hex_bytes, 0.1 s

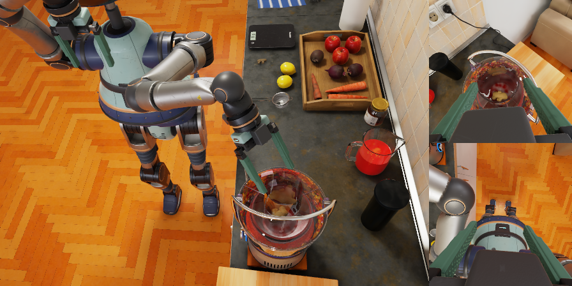R -361 553 643, 0 100 0, -100 0 9, 80. L 64 692 375, 40 78 -48, -74 -3 -67, 78. Camera 1119, -9 82 56, 99 11 0

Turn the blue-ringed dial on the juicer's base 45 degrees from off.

8008008008008008000007B78577A777E838822054
